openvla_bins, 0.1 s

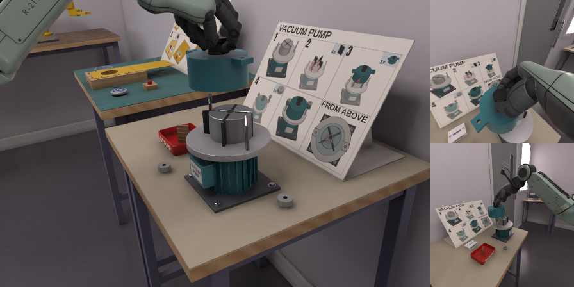R -1 -195 674, 34 51 79, 90 6 -43, 29, tips 19 33 148, 31 83 150, 8 79 149, -14 52 67. Base. Camera 405, -6 -90 -44

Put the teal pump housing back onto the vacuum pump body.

132 139 117 131 138 131 31 128 128 128 128 128 128 128 128 128 128 128 128 128 128 128
